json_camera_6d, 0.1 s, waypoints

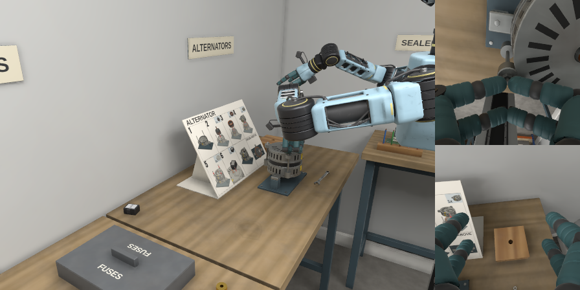R 307 -263 1417, -61 41 68, 63 -26 73, 87, tips 19 -52 131, 19 52 131, -19 52 131, -19 -52 131. L 273 38 1145, 15 95 27, 41 -31 86, 1, tips 19 8 109, 19 -9 108, -19 -6 107, -19 6 107. Base. Camera 565, 0 -94 -34
{"right": {"position": [0.307, -0.263, 1.417], "rotation": [-0.478, -0.873, 0.095, 0.628, -0.265, 0.731], "gripper": 0.087, "thumb": [0.019, -0.052, 0.131], "index": [0.019, 0.052, 0.131], "middle": [-0.019, 0.052, 0.131], "ring": [-0.019, -0.052, 0.131]}, "left": {"position": [0.273, 0.038, 1.145], "rotation": [-0.900, 0.018, 0.435, 0.409, -0.307, 0.860], "gripper": 0.001, "thumb": [0.019, 0.008, 0.109], "index": [0.019, -0.009, 0.108], "middle": [-0.019, -0.006, 0.107], "ring": [-0.019, 0.006, 0.107]}, "base": [0.000, 0.000, 0.000]}

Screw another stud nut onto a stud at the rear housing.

{"right": {"position": [0.306, -0.263, 1.417], "rotation": [-0.483, -0.870, 0.094, 0.623, -0.266, 0.736], "gripper": 0.087, "thumb": [0.019, -0.052, 0.131], "index": [0.019, 0.052, 0.131], "middle": [-0.019, 0.052, 0.131], "ring": [-0.019, -0.052, 0.131]}, "left": {"position": [0.265, 0.043, 1.137], "rotation": [-0.476, -0.130, 0.870, 0.876, -0.161, 0.455], "gripper": 0.000, "thumb": [0.019, 0.001, 0.104], "index": [0.019, 0.001, 0.102], "middle": [-0.019, 0.001, 0.102], "ring": [-0.019, -0.001, 0.102]}, "base": [0.000, 0.000, 0.000]}
